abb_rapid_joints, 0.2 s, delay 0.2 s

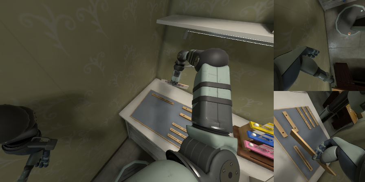R joints 131 33 -28 61 -34 -80 -139, 460 -511 251, 20 -23 -95, -60 74 -30, 0, tips 12 27 106, 18 39 100, 5 39 99, -8 34 55. L joints 162 23 41 133 70 -51 -32, 266 248 337, -71 44 -55, -62 0 79, 81, tips 13 10 103, 18 -89 104, 3 -90 105, -11 -90 102. Torso joints 825. Base. Head -26 47. Camera 126 -36 718, 61 -30 -73, -43 -90 0
T_ROB_R: MoveAbsJ [131.0,32.5,-28.0,61.0,-33.6,-79.9,-139.2], vmax, fine, tool0;
T_ROB_R: g_MoveTo 0.0;
T_ROB_R: Set_thumb [12.0,26.6,105.6];
T_ROB_R: Set_index [18.0,38.5,100.0];
T_ROB_R: Set_middle [4.5,39.4,98.7];
T_ROB_R: Set_ring [-8.2,33.6,55.4];
T_ROB_L: MoveAbsJ [162.1,23.3,40.6,133.4,70.1,-50.8,-31.6], vmax, fine, tool0;
T_ROB_L: g_MoveTo 80.6;
T_ROB_L: Set_thumb [12.6,10.3,103.3];
T_ROB_L: Set_index [17.7,-89.0,104.3];
T_ROB_L: Set_middle [3.4,-89.5,105.3];
T_ROB_L: Set_ring [-10.6,-90.1,102.1];
Set_torso [824.8];
Set_base [0.0,0.0,0.0];
Set_head [-25.7,47.1];

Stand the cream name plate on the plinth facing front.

T_ROB_R: MoveAbsJ [131.7,32.6,-29.0,61.8,-34.1,-79.4,-139.5], vmax, fine, tool0;
T_ROB_R: g_MoveTo 0.6;
T_ROB_R: Set_thumb [13.2,39.4,102.1];
T_ROB_R: Set_index [17.1,34.2,97.7];
T_ROB_R: Set_middle [4.3,35.1,95.9];
T_ROB_R: Set_ring [-8.2,33.5,54.8];
T_ROB_L: MoveAbsJ [162.8,23.5,41.5,134.4,69.9,-51.4,-30.3], vmax, fine, tool0;
Set_base [-32.6,-24.0,-5.6];
